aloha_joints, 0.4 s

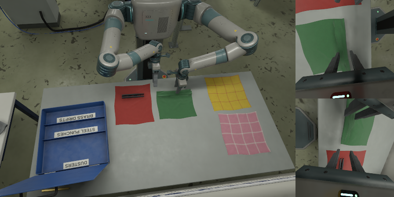R joints 96 13 -109 142 61 -91 42, 428 -34 981, 42 0 -91, 91 -1 42, 41. L joints 103 29 -121 126 85 -63 4, 463 123 932, 0 0 -100, -100 1 0, 43. Torso joints 760. Base. Camera 1074 -201 2045, -45 9 -89, 12 99 4
[1.802, 0.508, -2.120, 2.197, 1.477, -1.103, 0.075, 0.33, 1.682, 0.228, -1.894, 2.471, 1.065, -1.585, 0.734, 0.32, 0.760, 0.000, 0.000, 0.000]

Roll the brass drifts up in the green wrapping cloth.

[1.744, 0.497, -2.145, 2.172, 1.403, -1.086, 0.086, 0.33, 1.682, 0.229, -1.894, 2.472, 1.065, -1.585, 0.734, 0.32, 0.760, 0.000, 0.000, 0.000]
